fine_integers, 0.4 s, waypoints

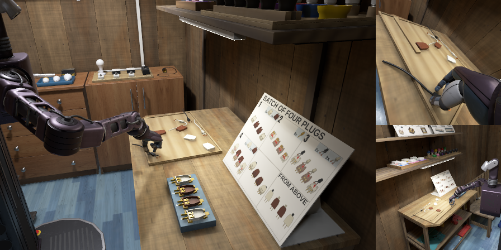R 497 -200 26, -3 10 -99, 93 36 1, 7, tips 13 26 104, 13 53 106, 6 37 62, -8 33 55, -18 33 50. Base. Camera 282 -1151 587, 33 84 -42, 93 -37 -2
49696,-20018,2606,-17293,-25203,-1049,654,1263,2584,10443,1263,5333,10580,558,3663,6231,-798,3337,5546,-1760,3286,4970,0,0,0

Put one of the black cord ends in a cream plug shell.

49874,-19983,2091,-17291,-25216,-1053,639,1251,2597,10441,1252,5324,10579,556,3664,6157,-802,3328,5544,-1830,3291,4892,0,12,0
